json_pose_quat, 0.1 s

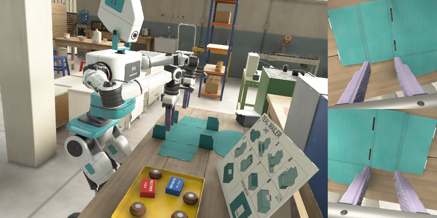R 426 -187 104, 0 12 -99, 2 -99 -12, 50. L 421 163 103, 0 -13 -99, 2 -99 13, 50. Base. Camera 717 -1333 579, -26 91 -32, 95 30 9
{"right": {"position": [0.426, -0.187, 0.104], "rotation": [0.061, -0.998, -0.011, -0.003], "gripper": 0.050}, "left": {"position": [0.421, 0.163, 0.103], "rotation": [0.064, 0.998, 0.009, -0.003], "gripper": 0.050}, "base": [0.000, 0.000, 0.000]}

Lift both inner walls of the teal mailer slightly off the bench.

{"right": {"position": [0.462, -0.237, 0.080], "rotation": [0.048, -0.999, -0.011, -0.003]}, "left": {"position": [0.456, 0.215, 0.079], "rotation": [0.050, 0.999, 0.009, -0.003]}}
